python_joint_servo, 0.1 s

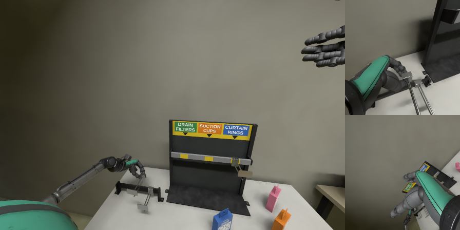R joints 89 45 -30 113 -97 71 -53, 407 -59 785, 14 99 0, 94 -14 -30, 96, tips 15 -12 123, 21 106 124, 4 106 125, -13 107 122, -28 104 102. L joints -11 57 12 85 82 -44 9, 468 488 161, 20 -47 -86, -93 -36 -2, 11, tips 14 -33 124, 24 -59 126, 7 -60 125, -10 -41 58, -21 -40 52. Torso joints 409. Base. Head 30 16. Camera 85 48 695, 83 48 -28, 50 -86 0
right.servo_j([1.547, 0.792, -0.519, 1.975, -1.695, 1.239, -0.929])
right.gripper.move(0.096)
right.move_thumb(0.015, -0.012, 0.123)
right.move_index(0.021, 0.106, 0.124)
right.move_middle(0.004, 0.106, 0.125)
right.move_ring(-0.013, 0.107, 0.122)
right.move_little(-0.028, 0.104, 0.102)
left.servo_j([-0.185, 0.998, 0.203, 1.485, 1.438, -0.764, 0.162])
left.gripper.move(0.011)
left.move_thumb(0.014, -0.033, 0.124)
left.move_index(0.024, -0.059, 0.126)
left.move_middle(0.007, -0.060, 0.125)
left.move_ring(-0.010, -0.041, 0.058)
left.move_little(-0.021, -0.040, 0.052)
torso.move(0.409)
base.move(0.000, 0.000, 0.000)
head.move(0.528, 0.280)

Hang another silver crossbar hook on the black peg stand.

left.servo_j([-0.163, 1.050, 0.165, 1.633, 1.316, -0.787, 0.407])
left.gripper.move(0.000)
left.move_thumb(0.017, -0.051, 0.118)
left.move_index(0.022, -0.051, 0.123)
left.move_middle(0.006, -0.052, 0.122)
left.move_ring(-0.011, -0.042, 0.057)
